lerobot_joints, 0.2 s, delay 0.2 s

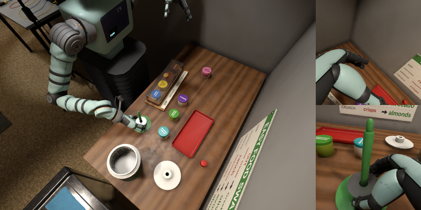R joints -13 36 4 124 58 -61 64, 388 -298 29, 22 58 -79, 93 -37 -1, 46, tips 12 10 104, 18 68 105, 3 69 105. L joints 127 47 -75 118 110 -109 -143, 433 -30 452, 57 -65 -51, -57 -76 32, 81, tips 13 10 103, 18 -89 104, 3 -89 105. Torso joints 293. Camera 667 -538 778, -29 43 -86, 86 51 -4
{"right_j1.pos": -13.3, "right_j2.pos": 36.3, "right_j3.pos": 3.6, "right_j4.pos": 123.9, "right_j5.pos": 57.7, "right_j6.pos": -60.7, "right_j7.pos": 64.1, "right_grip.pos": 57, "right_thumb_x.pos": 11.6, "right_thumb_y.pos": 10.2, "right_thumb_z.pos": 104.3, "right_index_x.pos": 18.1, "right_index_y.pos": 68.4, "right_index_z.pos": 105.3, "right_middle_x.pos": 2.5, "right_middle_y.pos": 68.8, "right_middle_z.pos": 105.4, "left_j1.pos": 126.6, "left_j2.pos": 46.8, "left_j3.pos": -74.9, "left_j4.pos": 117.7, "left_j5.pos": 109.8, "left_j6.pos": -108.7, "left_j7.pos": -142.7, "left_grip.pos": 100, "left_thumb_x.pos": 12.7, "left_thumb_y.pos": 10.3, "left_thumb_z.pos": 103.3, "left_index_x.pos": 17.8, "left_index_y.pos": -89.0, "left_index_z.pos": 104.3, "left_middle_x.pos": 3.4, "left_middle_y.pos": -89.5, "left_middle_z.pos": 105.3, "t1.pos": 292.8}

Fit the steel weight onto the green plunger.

{"right_j1.pos": -13.2, "right_j2.pos": 36.3, "right_j3.pos": 3.6, "right_j4.pos": 124.0, "right_j5.pos": 57.7, "right_j6.pos": -60.8, "right_j7.pos": 64.3, "right_grip.pos": 63, "right_thumb_x.pos": 11.5, "right_thumb_y.pos": 7.1, "right_thumb_z.pos": 104.4, "right_index_x.pos": 18.1, "right_index_y.pos": 71.1, "right_index_z.pos": 105.3, "right_middle_x.pos": 2.5, "right_middle_y.pos": 71.8, "right_middle_z.pos": 105.5, "left_j1.pos": 126.5, "left_j2.pos": 46.8, "left_j3.pos": -74.9, "left_j4.pos": 117.7, "left_j5.pos": 109.7, "left_j6.pos": -108.7, "left_j7.pos": -142.7, "left_grip.pos": 100, "left_thumb_x.pos": 12.7, "left_thumb_y.pos": 10.2, "left_thumb_z.pos": 103.3, "left_index_x.pos": 17.8, "left_index_y.pos": -89.0, "left_index_z.pos": 104.3, "left_middle_x.pos": 3.4, "left_middle_y.pos": -89.4, "left_middle_z.pos": 105.3, "t1.pos": 292.9}
